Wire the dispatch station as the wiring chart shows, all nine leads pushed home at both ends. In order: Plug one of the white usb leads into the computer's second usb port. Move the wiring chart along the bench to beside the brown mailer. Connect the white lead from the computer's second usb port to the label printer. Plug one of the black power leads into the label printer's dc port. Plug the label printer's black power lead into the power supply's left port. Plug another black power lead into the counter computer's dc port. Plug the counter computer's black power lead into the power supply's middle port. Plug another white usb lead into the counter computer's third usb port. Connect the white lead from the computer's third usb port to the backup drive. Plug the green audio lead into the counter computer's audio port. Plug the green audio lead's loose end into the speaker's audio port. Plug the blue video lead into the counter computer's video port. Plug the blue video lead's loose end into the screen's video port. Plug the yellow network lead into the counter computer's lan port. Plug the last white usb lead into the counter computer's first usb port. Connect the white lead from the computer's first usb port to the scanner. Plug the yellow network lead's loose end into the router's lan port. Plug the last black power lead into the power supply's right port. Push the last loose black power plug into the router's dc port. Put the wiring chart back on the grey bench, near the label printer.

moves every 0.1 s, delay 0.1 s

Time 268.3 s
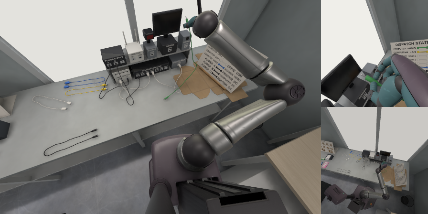C561 R530583413452558566581500559000t518536606i519555608m507545562r490543556l478542551e600581310 E494561

R488582509489508493500t501511494i502488492e486510527
R486583508489509493500t501513493i503487491e483512531
R486582507489509493500t501511494i502488492e480514533
R486583507489509493500t501507497i500492495l500500499e477517536
R486583507489509493500t501506497i502493495e474520537
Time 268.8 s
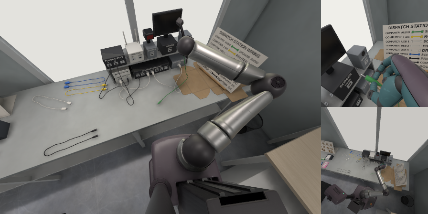C561 R526615417464571561587501550000t518536606i519555608m507545562r490543556l478542551e594586321 E494561

R487583507488509493500t501508496i502492494e472524538
R487583508488509494500t500506497i501493495e469527538
R487582508488509494500e468531537
R486583509489509495500t500508496i501491495e465534536
R485582511489509495500t500506497i501494496e463536534
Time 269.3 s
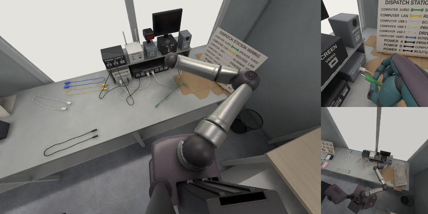C561 R522648420477582553592501539000t518536606i519555608m507545562r490543556l478542550e583596335 E494561

R485582515490508496500t501507497i502492496e459540533
R484576523492507496500t501506497i502493496e457541530
R483569530494505497500t501508496i502491495l500500501e457541526
R484553533t501509496i501490494
R487538531t501511495i501489493
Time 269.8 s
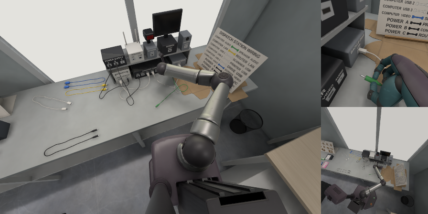C561 R516677429485588545595500531000t518536606i520555608m507545562r490543556l478542551e568611346 E494561

R491520522t501512494i502488492
R496509513t501514493i503487491
hold
Rt501509495i502490494l501500500
Rt500505497i501494496
